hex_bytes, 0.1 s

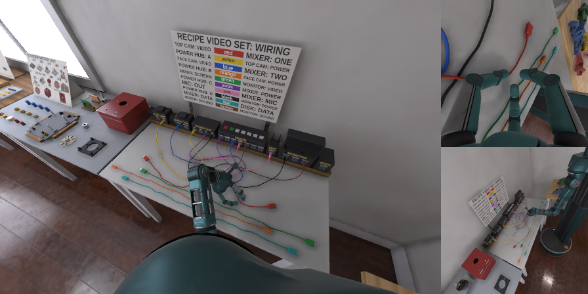R 79 697 294, 65 68 -34, -10 -37 -92, 24, tips 0 -21 152, 17 10 153, -18 10 152. Base. Head -18 50. Camera 734, 0 76 65, 100 0 0

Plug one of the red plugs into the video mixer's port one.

8298177D7800800800D5E800800800800800800800800800800800800800800
